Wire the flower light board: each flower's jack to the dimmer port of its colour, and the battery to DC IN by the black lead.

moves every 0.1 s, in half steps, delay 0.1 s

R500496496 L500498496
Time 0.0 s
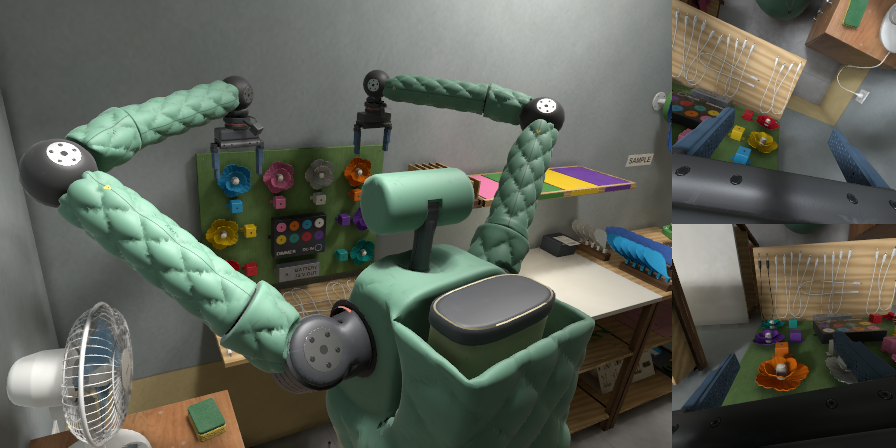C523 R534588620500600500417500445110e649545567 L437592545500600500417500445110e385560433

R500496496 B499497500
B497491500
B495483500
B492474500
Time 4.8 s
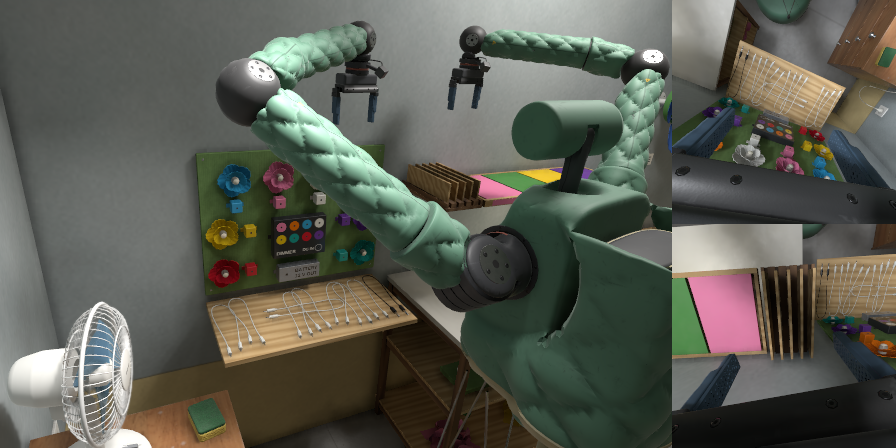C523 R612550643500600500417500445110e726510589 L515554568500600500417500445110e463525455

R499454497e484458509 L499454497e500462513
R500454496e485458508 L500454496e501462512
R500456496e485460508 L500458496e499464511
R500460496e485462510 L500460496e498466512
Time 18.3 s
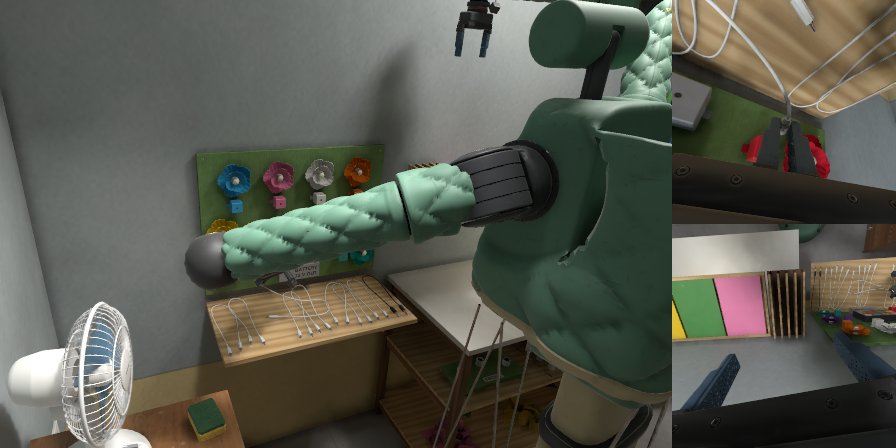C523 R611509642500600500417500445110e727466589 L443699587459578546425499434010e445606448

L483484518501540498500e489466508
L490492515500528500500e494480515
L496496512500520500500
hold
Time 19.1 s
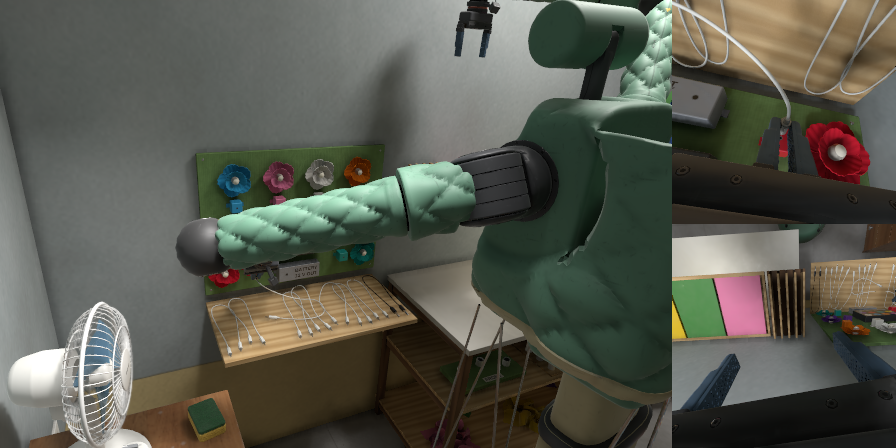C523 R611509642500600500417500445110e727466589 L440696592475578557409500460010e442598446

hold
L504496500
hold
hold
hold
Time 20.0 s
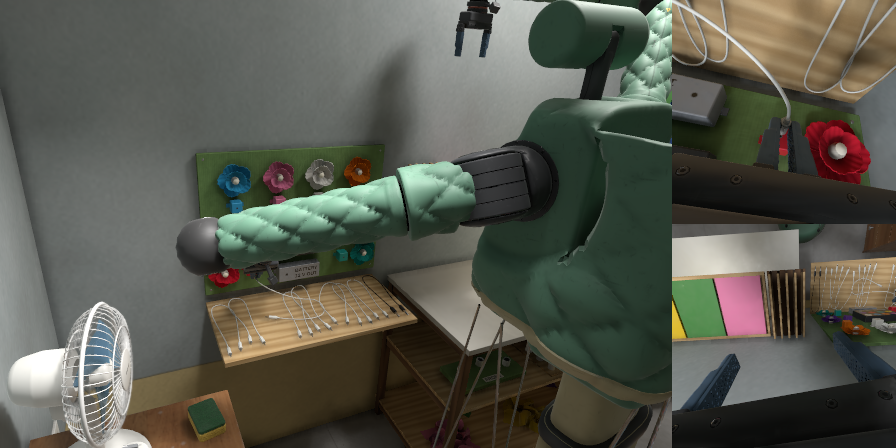C523 R611509642500600500417500445110e727466589 L439696592475579557409500459010e442598447

L497496510
L497496510
L496496512
L495496513
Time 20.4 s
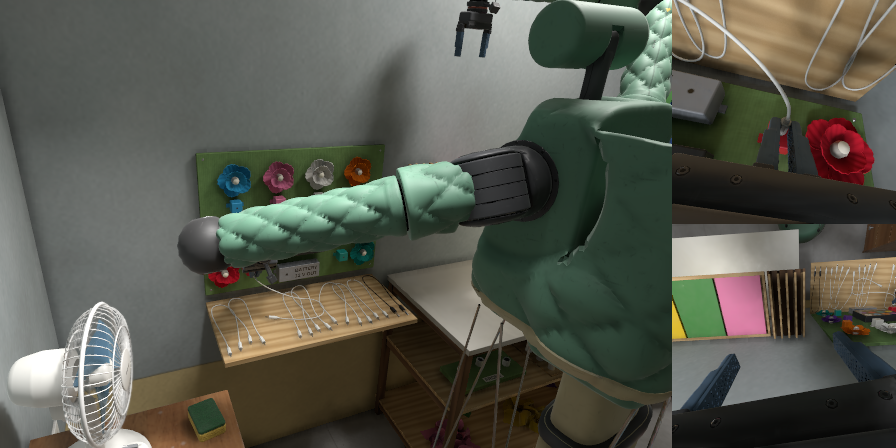C523 R611509642500600500417500445110e727466589 L438696594475579556409500459010e442598448

L496496512
L496496512
L496496512
L495496513
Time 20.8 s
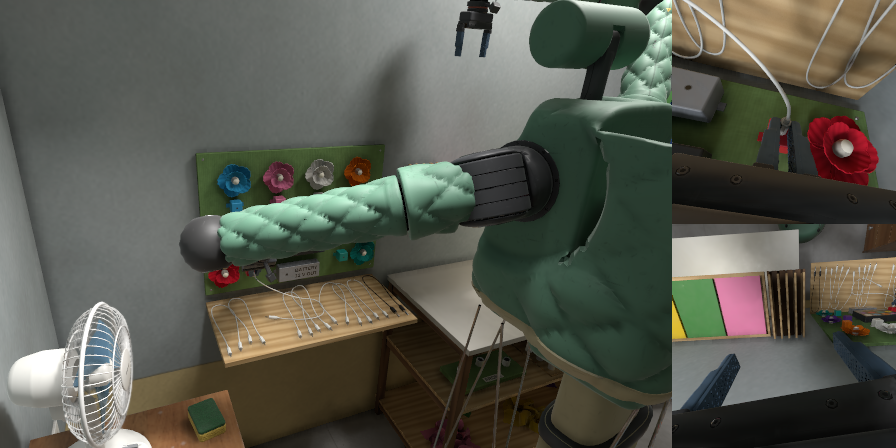C523 R611509642500600500417500445110e727466589 L437696596475579556409500459010e442598450

L496496512
L497496510
L497496510
hold
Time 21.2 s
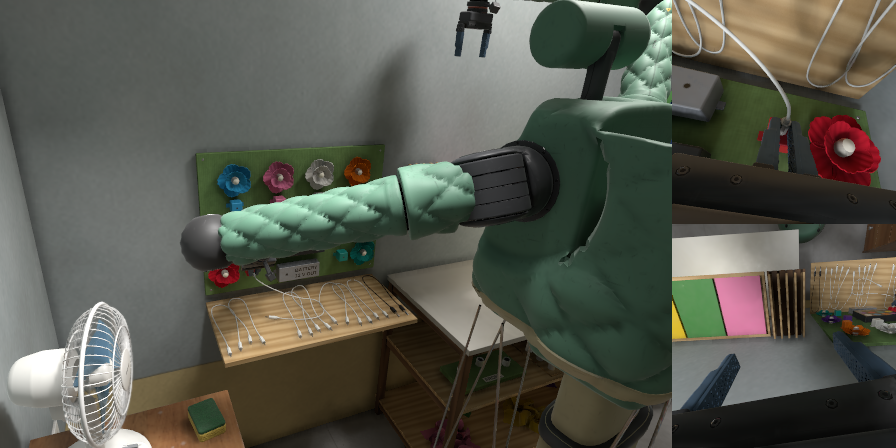C523 R611509642500600500417500445110e727466589 L437696597475579556409500459010e443598452

hold
L495496513
L495496518
hold
hold
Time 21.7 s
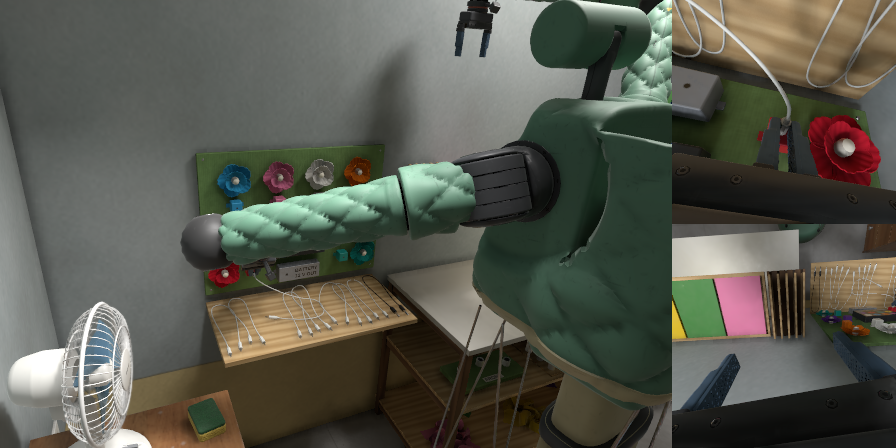C523 R611509642500600500417500445110e726466590 L437696597475580555409500459010e443598452

hold
L499496506
L504496497505502503500
L505496496
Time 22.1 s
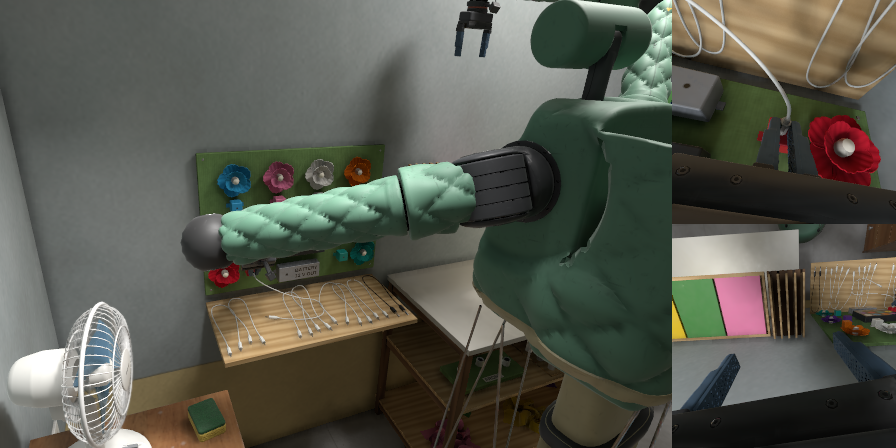C523 R611509642500600500417500445110e726466590 L437696597475580555409500459010e443598452

hold
hold
L505494496500500500500
hold
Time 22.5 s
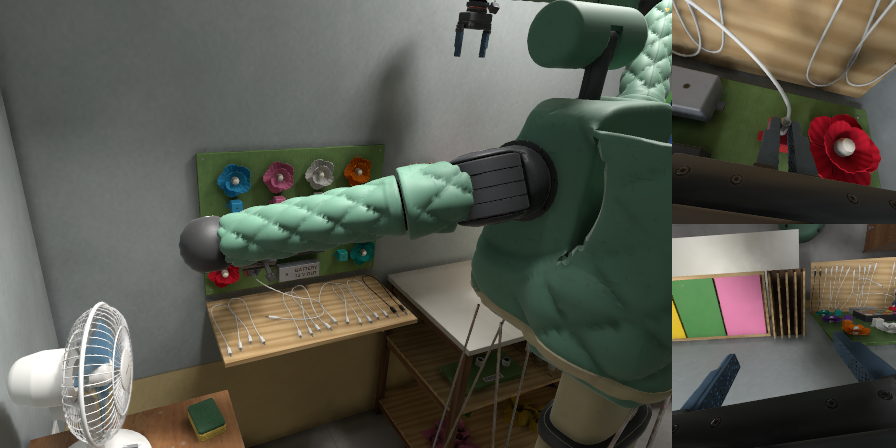C523 R611510643500600500417500445110e727466589 L437696597475579556409499460010e443599450

hold
hold
L503494495500500500512
hold
hold
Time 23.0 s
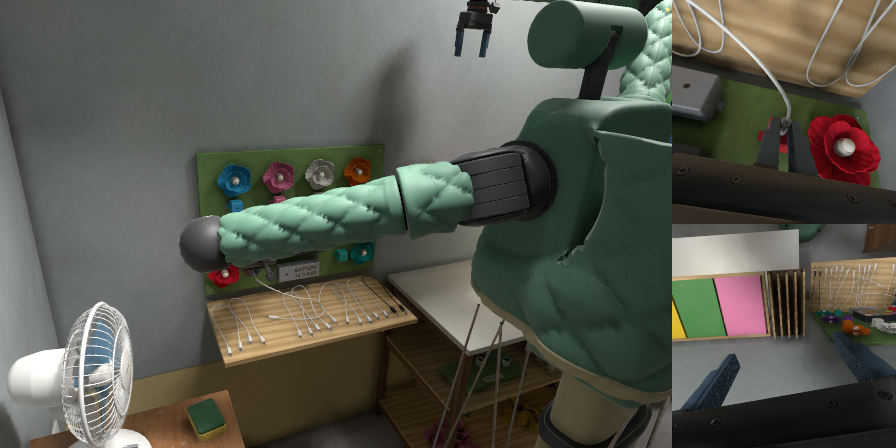C523 R611509643500600500417500445110e727466589 L437696597475579556409500459010e443598450

L503494495
L502496496
L508496489
L517492477
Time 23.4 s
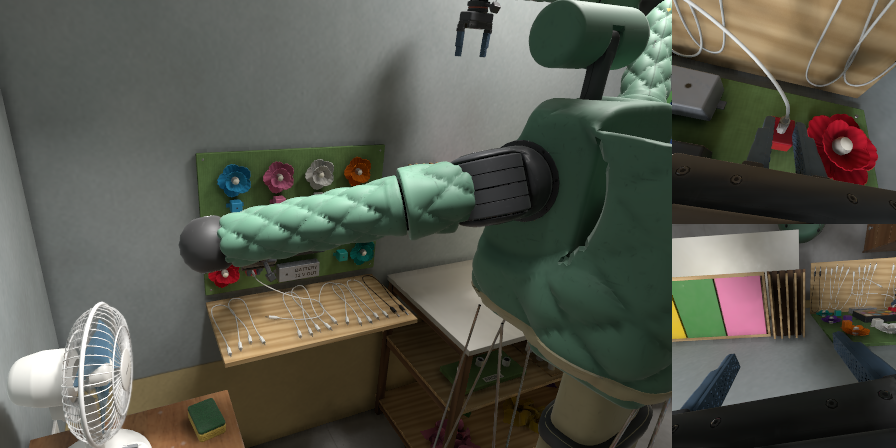C523 R611509642500600500417500445110e727466589 L437695596475579556409499459022e442598450

L535484455495502497500
L555476439486506492503
L581474434474508489500e490464497
L604478438463510485500e491464518
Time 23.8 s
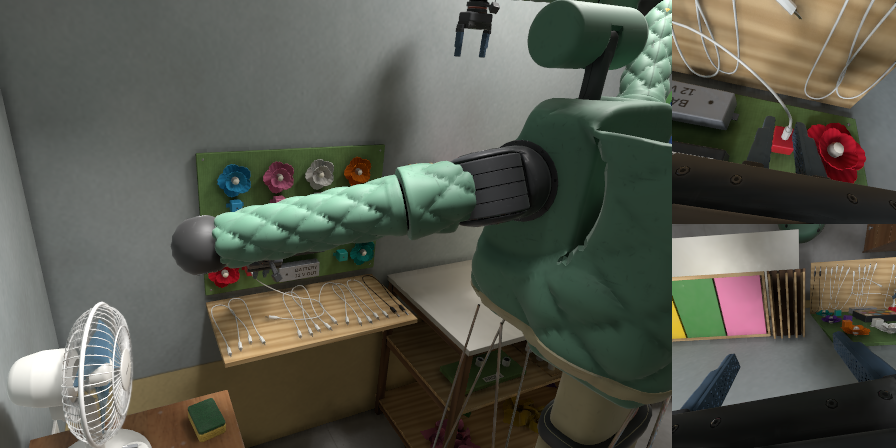C523 R611509642500600500417500445110e727466589 L446692585479583551408500462023e441595443

L615490451457512484500e496478546
L622504463454512484500e502492569
L626514477452512483500e507504592
L622522484451514485500e515514608
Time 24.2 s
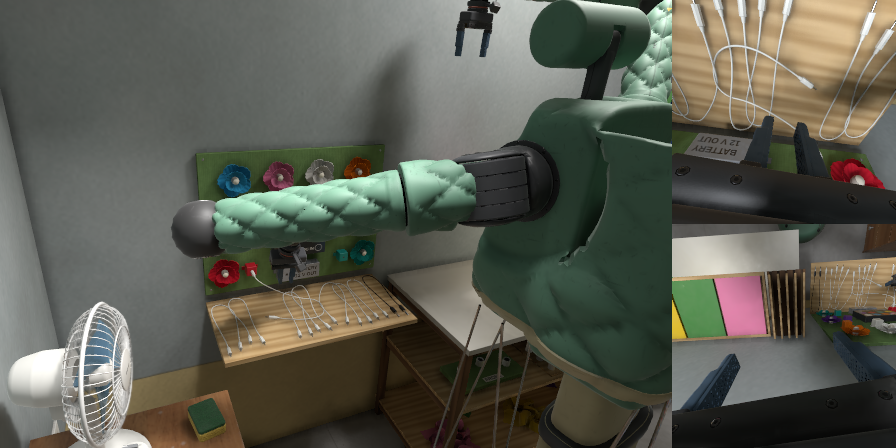C523 R611509642500600500417500445110e727466589 L470691575492597524405499470025e440589448

L619530489451514485500e523522621
L619536494450512487500
L615542498449512489500
L607546503451512490500
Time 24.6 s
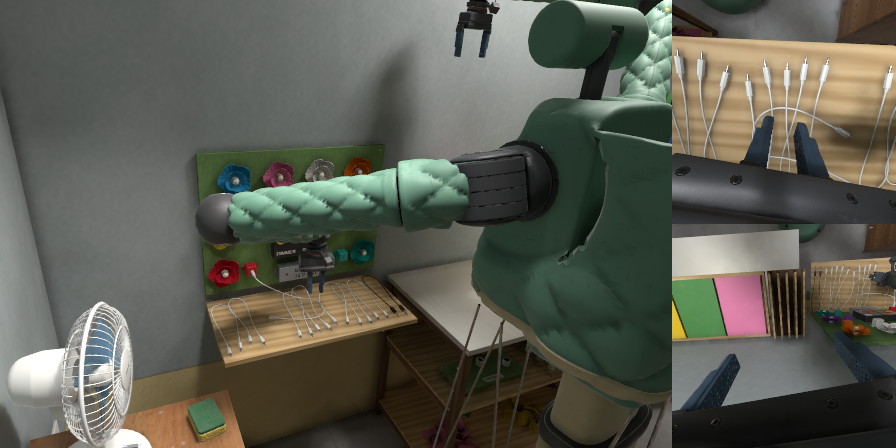C523 R611509643500600500417500445110e727466589 L496699573502599487402499479025e444593471

L596552506453512491500
L583554506456512492500e573554623
L565550505462510495500
L548542503466508495500
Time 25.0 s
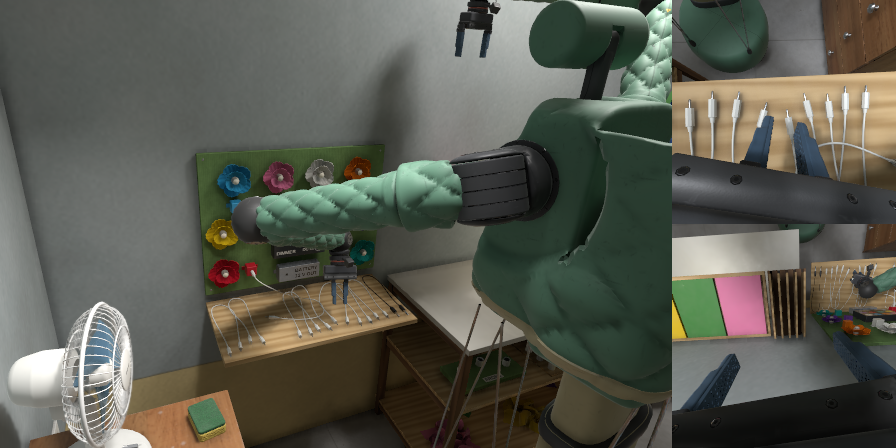C523 R611510643500600500417500445110e727466589 L516711575505588454401499489025e457604497

L527530501477506497500
L514520499483506498500
L505510496
hold
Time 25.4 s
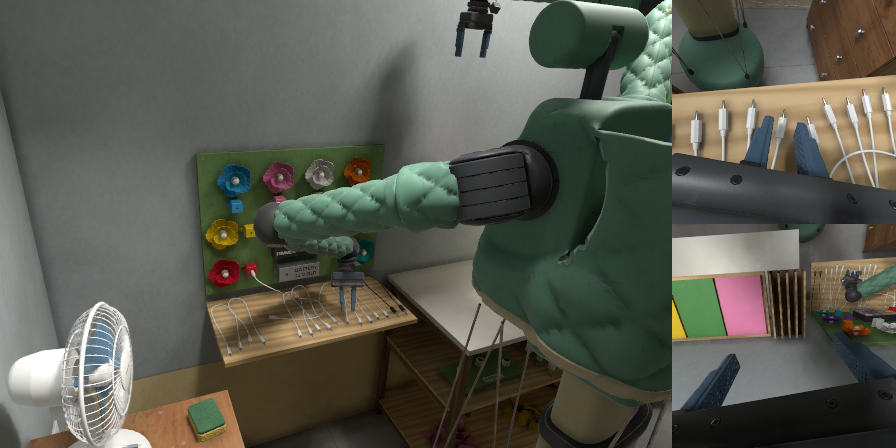C523 R611509643500600500417500445110e727466589 L521717575504579439400500493025e468611510

hold
L498498499500500500500
hold
hold
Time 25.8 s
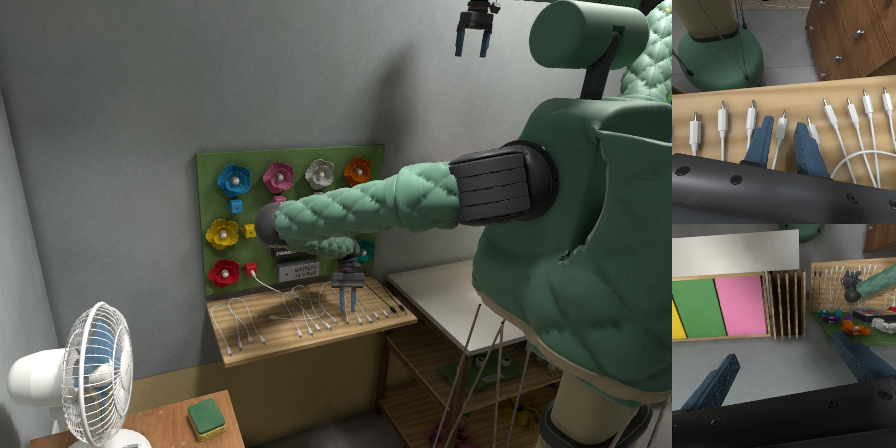C523 R611509643500600500417500445110e727466589 L521718575504579439400500493025e469612510

L499508497
L499520497
L499528497
L498528499
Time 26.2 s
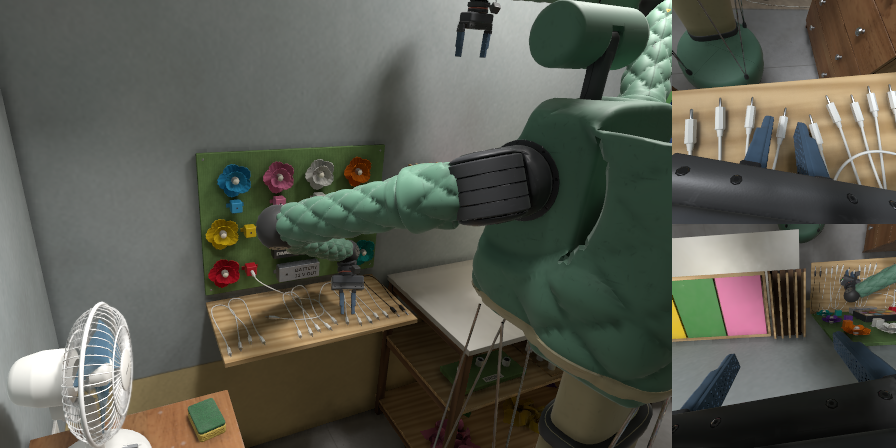C523 R612510643500600500417500445110e727466589 L521720575504579438400500493025e470613510

L499522497
L499512497e515508515
L499504497
hold
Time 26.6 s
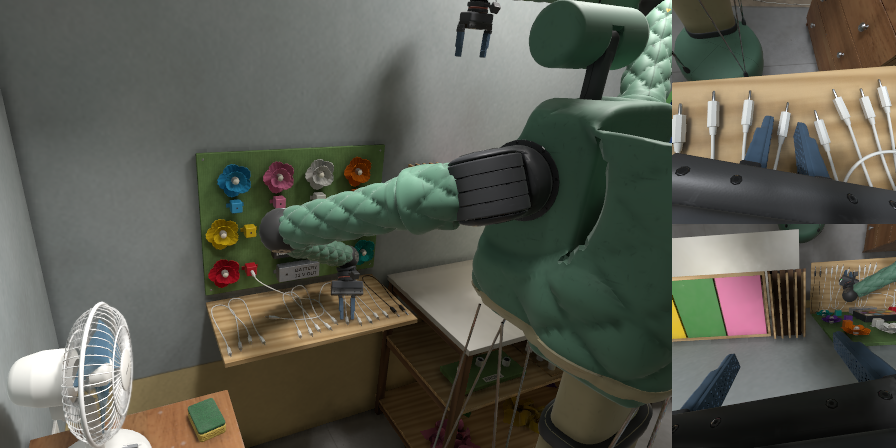C523 R611509643500600500417500445110e727466589 L521726576504579439400500493025e472616511

L500498496500498500475
L499498497
hold
hold
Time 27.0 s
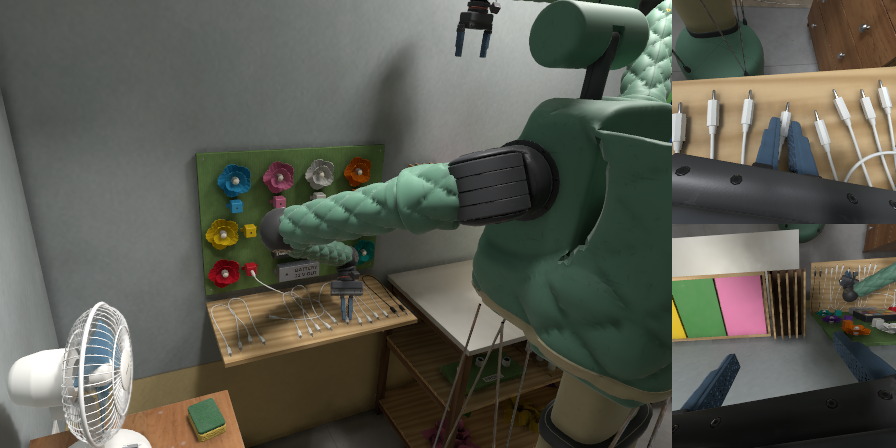C523 R611509643500600500417500445110e727466589 L521726576505579438400500492010e472616511

hold
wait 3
L497498496
hold
hold
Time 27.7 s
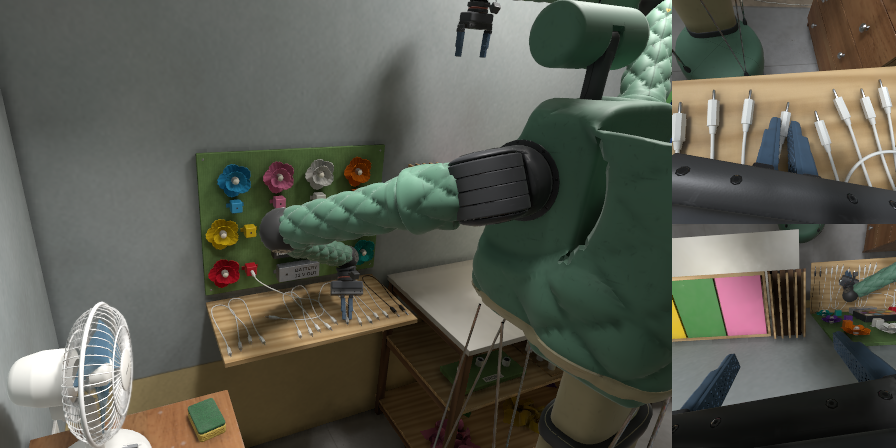C523 R611509643500600500417500445110e727466589 L521726576505579438400500492010e472616511

hold
L501486498504506500500
L502472501509512500500
L502458508516526500500
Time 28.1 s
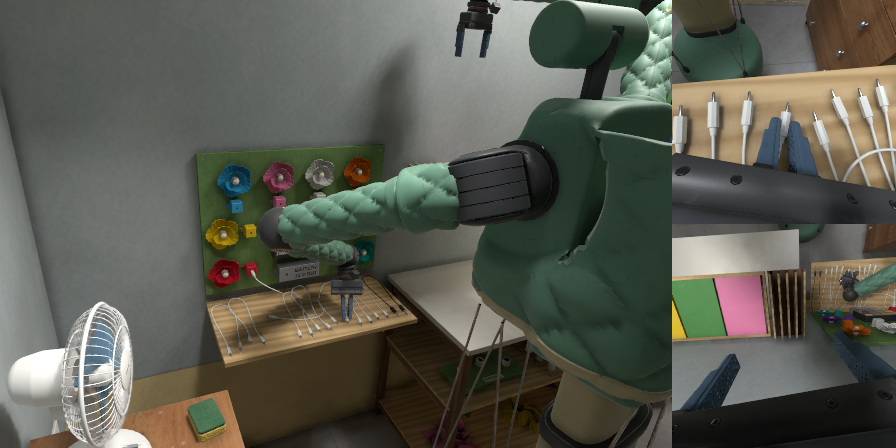C523 R611510643500600500417500445110e727466589 L521724576503580440400500495010e471615511

L504450514526544498500
L507446520531556496500e481450506
L509448525534562491500e478448502
L511452531530564487500e480454499
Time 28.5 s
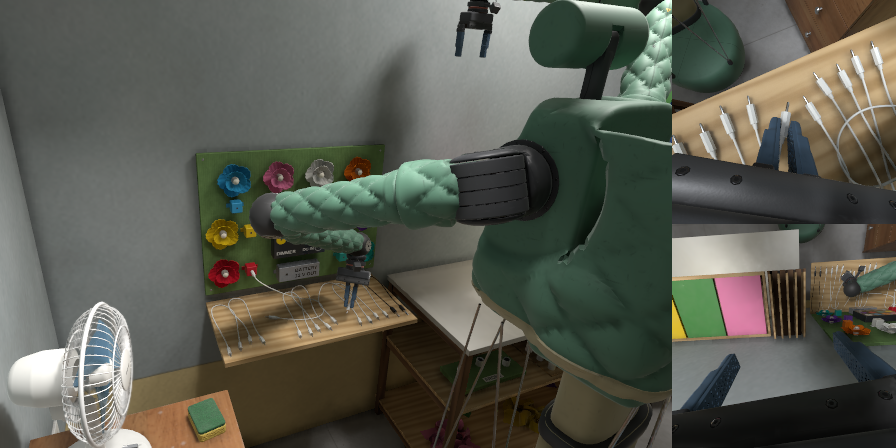C523 R611509643500600500417500445110e727466589 L522714580487591460405500530010e466606510

L510454532526566485500
L508458536523566483500
L509462539518568483500
L509464539513570484500e494470506
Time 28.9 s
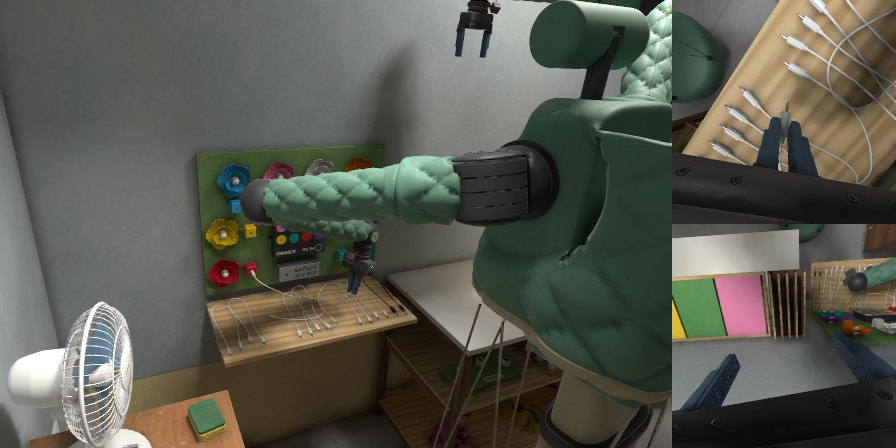C523 R611509643500600500417500445110e727466589 L524705587484597483428500569010e461596508

L508466540508572489500e501466519
L506470544503574495500
L504476543500574500500
L504480543501572507500
